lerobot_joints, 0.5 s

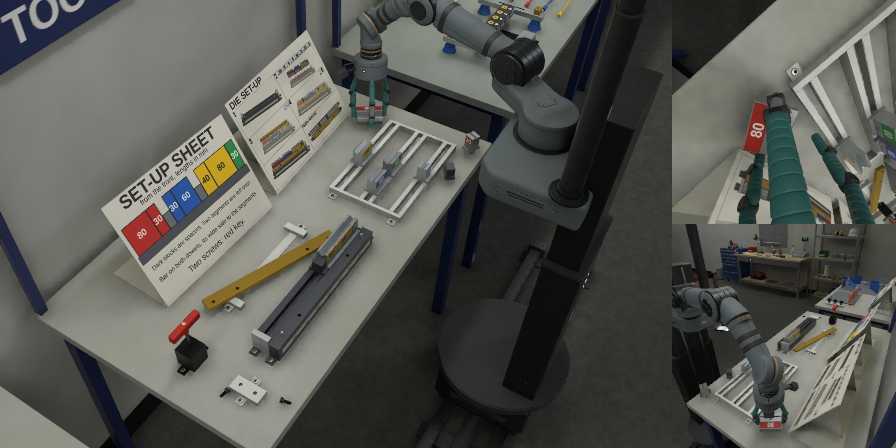R joints 35 -23 73 61 -7 66 49, 620 -129 888, -13 18 -97, -99 -10 11, 94. Torso joints 885. Base. Camera -219 1428 2295, 36 -58 -73, -85 -53 0
{"j1.pos": 34.7, "j2.pos": -23.4, "j3.pos": 72.8, "j4.pos": 61.1, "j5.pos": -7.1, "j6.pos": 65.6, "j7.pos": 49.0, "grip.pos": 73, "t1.pos": 884.5, "forward.pos": 0.0, "left.pos": 0.0, "turn_left.pos": 0.0}

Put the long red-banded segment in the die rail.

{"j1.pos": 34.9, "j2.pos": -30.6, "j3.pos": 58.0, "j4.pos": 72.3, "j5.pos": -10.7, "j6.pos": 65.8, "j7.pos": 40.1, "grip.pos": 65, "t1.pos": 885.1, "forward.pos": 0.0, "left.pos": 0.0, "turn_left.pos": 0.0}
